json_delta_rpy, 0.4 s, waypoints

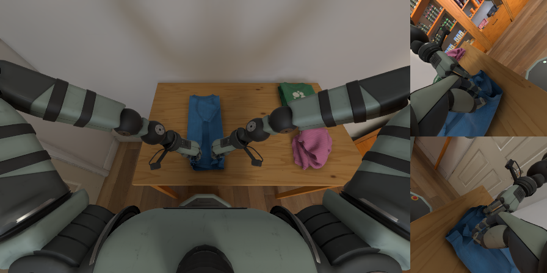R 321 -57 51, 0 0 -100, -1 100 0, 0, tips 14 44 101, 18 52 105, 4 39 103, -11 45 102. L 315 52 51, 0 0 -100, -3 100 0, 0, tips 13 -40 103, 18 -53 105, 4 -50 105, -11 -47 103. Base. Head 0 60. Camera 120 0 563, 50 0 -87, 0 -100 0

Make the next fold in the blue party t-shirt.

{"right": {"position": {"x": -13.3, "y": 7.5, "z": -6.8}, "rotation": {"roll": 0.0, "pitch": -0.1, "yaw": 0.0}, "grip": 0.50, "thumb": {"thumb_x": -2.0, "thumb_y": -32.0, "thumb_z": 2.6}, "index": {"index_x": 0.2, "index_y": 12.9, "index_z": 0.0}, "middle": {"middle_x": -0.8, "middle_y": 26.9, "middle_z": 2.0}, "ring": {"ring_x": 0.1, "ring_y": 20.9, "ring_z": -0.3}}, "left": {"position": {"x": 0.2, "y": 0.1, "z": -0.3}, "thumb": {"thumb_x": 1.5, "thumb_y": -14.1, "thumb_z": -6.6}, "index": {"index_x": 0.0, "index_y": 8.1, "index_z": -2.6}, "middle": {"middle_x": 0.3, "middle_y": 5.8, "middle_z": -2.3}, "ring": {"ring_x": 0.0, "ring_y": -0.2, "ring_z": 0.1}}, "base": {"forward": -0.2, "left": -0.2, "turn_left": 0.0}}
